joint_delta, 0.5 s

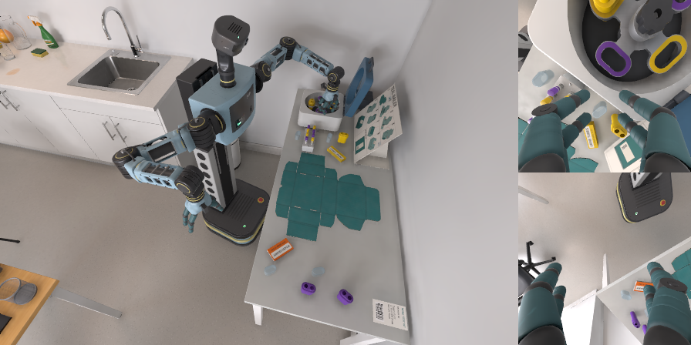R joints 99 128 -81 133 -83 106 115, 218 -471 272, 0 0 -100, 34 94 0, 112, tips 19 -66 131, 19 66 131, -19 66 131, -19 -66 131. L joints 34 93 -44 104 -90 80 66, 388 477 157, 0 -1 -100, 59 81 -1, 38, tips 19 27 130, 19 -27 131, -19 -27 131, -19 27 130. Torso joints 717. Base. Camera 612 -759 1094, -30 54 -79, 88 47 -1

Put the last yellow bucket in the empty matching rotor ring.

Rt500500500i500500500m500500500r500500500 L578253518380336623793499t500500500i500500500m500500500r500500500 B500500500
